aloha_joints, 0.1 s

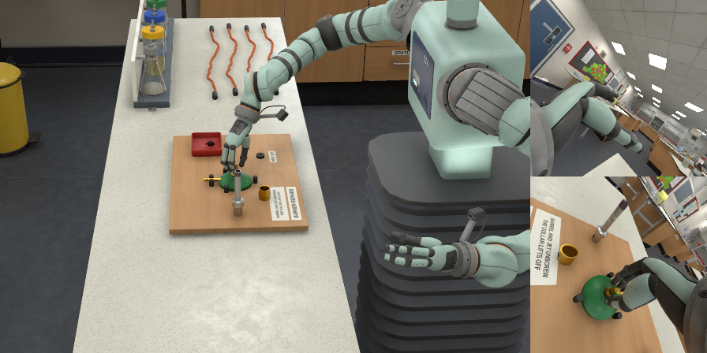R joints 41 58 -55 103 75 -52 19, 464 -189 67, -1 -2 -100, 70 72 -2, 21, tips 12 23 105, 20 56 105, 5 56 105. L joints -54 28 30 129 37 25 77, 233 484 292, 92 -37 11, -32 -90 -30, 81, tips 13 10 103, 18 -89 104, 3 -89 105. Torso joints 324. Base. Camera 556 1698 1145, -7 -86 -51, -100 8 1
[-0.951, 0.496, 0.520, 2.257, 0.652, 0.444, 1.350, 1.00, 0.013, 0.010, 0.103, 0.018, -0.089, 0.104, 0.003, -0.089, 0.105, 0.714, 1.005, -0.966, 1.793, 1.302, -0.912, 0.332, 0.26, 0.012, 0.023, 0.105, 0.020, 0.056, 0.105, 0.005, 0.056, 0.105, 0.324, 0.000, 0.000, 0.000]

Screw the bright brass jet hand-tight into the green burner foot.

[-0.951, 0.496, 0.520, 2.257, 0.652, 0.444, 1.350, 1.00, 0.013, 0.010, 0.103, 0.018, -0.089, 0.104, 0.003, -0.089, 0.105, 0.797, 0.983, -0.996, 1.613, 1.837, -0.972, -0.424, 0.25, 0.012, 0.023, 0.105, 0.020, 0.056, 0.105, 0.005, 0.056, 0.105, 0.324, 0.000, 0.000, 0.000]
